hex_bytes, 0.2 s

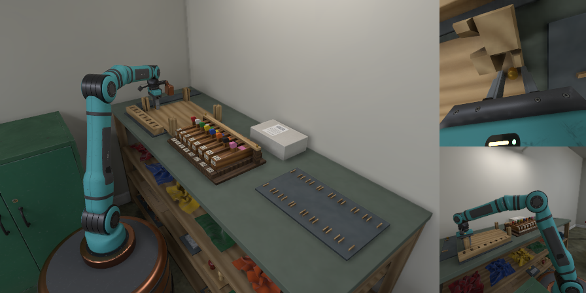R -415 725 1722, 0 100 -1, -57 1 82, 34. Base. Camera 1610, 0 51 86, 100 1 0

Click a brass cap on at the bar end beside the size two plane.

803808805804806800FFF800800800
